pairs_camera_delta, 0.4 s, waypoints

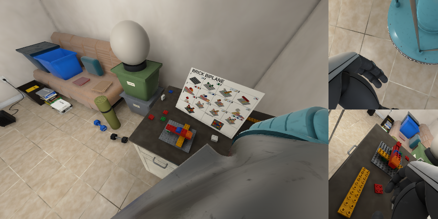R 329 226 475, 0 66 75, -80 -45 39, 24, tips 16 20 107, 17 74 107, 6 43 73. L -174 861 496, 34 93 15, 44 -2 -90, 52, tips 15 -13 124, 21 -80 125, 4 -80 125. Base. Head -34 49. Camera 1534, 0 -66 -75

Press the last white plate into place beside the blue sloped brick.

R: position x=+51 y=+83 z=-4 rotation rx=-0.3 ry=-6.6 rz=-7.2 grip=+3 thumb thumb_x=+0 thumb_y=-2 thumb_z=-1 index index_x=+0 index_y=+2 index_z=+0 middle middle_x=+0 middle_y=+0 middle_z=+1 | L: position x=+0 y=+0 z=+0 thumb thumb_x=-1 thumb_y=+0 thumb_z=+0 index index_x=+0 index_y=+0 index_z=+0 middle middle_x=+0 middle_y=+0 middle_z=+0 | base forward=+0 left=+0 turn_left=+0.0
